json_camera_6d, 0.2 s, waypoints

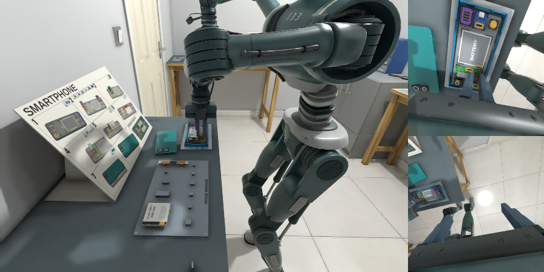R 18 -378 943, 0 86 50, 3 -50 86, 110. L -11 -12 790, 0 86 51, 100 1 -1, 13. Base. Camera 1280, 0 -86 -50
{"right": {"position": [0.018, -0.378, 0.943], "rotation": [-0.999, -0.019, 0.026, 0.032, -0.504, 0.863], "gripper": 0.110}, "left": {"position": [-0.011, -0.012, 0.790], "rotation": [0.014, -0.513, 0.858, 1.000, 0.005, -0.014], "gripper": 0.013}, "base": [0.000, 0.000, 0.000]}

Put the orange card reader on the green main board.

{"right": {"position": [0.018, -0.378, 0.943], "rotation": [-0.999, -0.019, 0.026, 0.032, -0.504, 0.863], "gripper": 0.110}, "left": {"position": [-0.011, -0.010, 0.792], "rotation": [0.014, -0.513, 0.858, 1.000, 0.005, -0.014], "gripper": 0.010}, "base": [0.000, 0.000, 0.000]}
